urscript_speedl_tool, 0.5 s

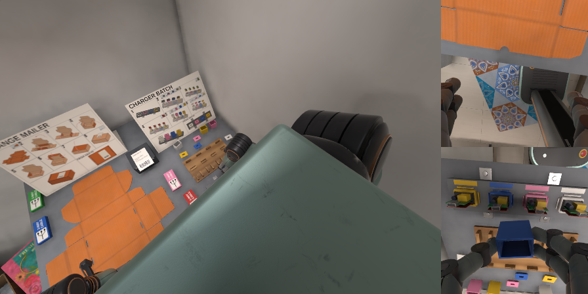R 39 689 304, -10 98 17, -71 5 -70, 36, tips 0 -26 144, 12 27 146, -12 27 146. L -332 675 -115, 0 100 -1, 72 0 69, 126, tips 0 75 145, 12 -74 147, -12 -74 147. Base. Camera 816, 0 87 50, 100 0 0

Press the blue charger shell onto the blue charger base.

speedl(in_tool([0.001, 0.001, -0.001, 0.00, 0.00, 0.00]), a=5) # right
rq_move(213) # right
set_thumb([0.000, 0.000, 0.000]) # right
set_index([0.000, 0.000, 0.000]) # right
set_middle([0.000, 0.000, 0.000]) # right
speedl(in_tool([-0.002, -0.001, 0.000, 0.00, 0.00, 0.00]), a=5) # left
rq_move(0) # left
set_thumb([0.000, 0.000, 0.000]) # left
set_index([0.000, 0.000, 0.000]) # left
set_middle([0.000, 0.000, 0.000]) # left
set_base([-0.021, -0.004, -0.212])
